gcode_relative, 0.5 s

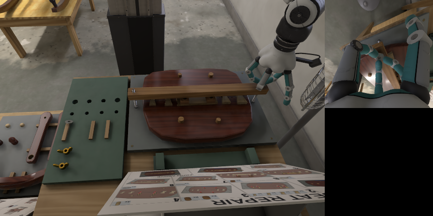R 501 436 952, -1 -1 -100, 23 -97 0, 18, tips 0 -16 133, 89 -29 145, 11 15 133, -10 14 132, -90 -29 145. Base. Camera 958 70 1435, -61 4 -79, 6 100 1

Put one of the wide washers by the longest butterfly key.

G91 G1 X0.6 Y0.8 Z-4.2 A0.0 B0.0 C0.0 S3.7
M100 (thumb) 0.0 -1.8 0.6
M100 (index) 5.4 -1.9 -3.1
M100 (ring) -0.3 1.1 1.0
M100 (little) -5.9 -2.0 -2.9
